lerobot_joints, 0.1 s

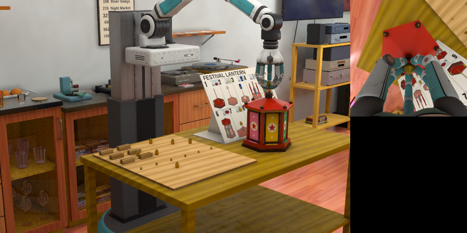R joints -5 49 70 0 60 -159, 726 55 257, 1 0 -100, -96 29 0, 24, tips 0 -19 146, 19 -6 147, 12 16 147, -12 17 146, -19 -6 146. Torso joints 826. Base. Camera 1928 -1527 605, -73 65 -24, 67 75 0
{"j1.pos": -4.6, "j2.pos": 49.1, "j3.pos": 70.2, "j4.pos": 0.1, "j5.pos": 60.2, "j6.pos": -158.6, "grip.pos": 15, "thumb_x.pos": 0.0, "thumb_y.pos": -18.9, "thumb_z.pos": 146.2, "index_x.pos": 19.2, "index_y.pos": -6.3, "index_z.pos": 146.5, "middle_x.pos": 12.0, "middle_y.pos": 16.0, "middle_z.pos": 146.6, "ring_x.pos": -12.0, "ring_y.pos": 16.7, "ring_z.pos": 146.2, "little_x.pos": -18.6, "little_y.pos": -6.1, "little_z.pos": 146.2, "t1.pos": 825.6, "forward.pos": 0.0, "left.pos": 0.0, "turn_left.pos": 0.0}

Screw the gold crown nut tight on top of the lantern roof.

{"j1.pos": -4.6, "j2.pos": 49.6, "j3.pos": 70.3, "j4.pos": 0.1, "j5.pos": 59.7, "j6.pos": -158.6, "grip.pos": 6, "thumb_x.pos": 0.0, "thumb_y.pos": -11.0, "thumb_z.pos": 142.3, "index_x.pos": 7.1, "index_y.pos": -2.3, "index_z.pos": 140.5, "middle_x.pos": 4.6, "middle_y.pos": 5.2, "middle_z.pos": 140.5, "ring_x.pos": -3.4, "ring_y.pos": 8.5, "ring_z.pos": 140.3, "little_x.pos": -6.8, "little_y.pos": -3.8, "little_z.pos": 140.2, "t1.pos": 825.6, "forward.pos": 0.0, "left.pos": -0.1, "turn_left.pos": 0.0}
